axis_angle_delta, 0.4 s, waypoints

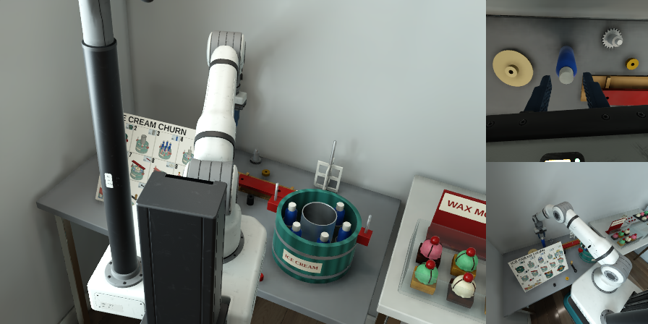R 747 94 902, 0 0 -100, -13 -99 0, 44. Base. Camera -750 -181 1852, 80 11 -59, 18 -98 6

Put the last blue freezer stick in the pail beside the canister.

position: 0.0 0.0 -2.3; rotation: -0.39 -0.87 -0.31 0.1
base: 0.0 0.0 0.0
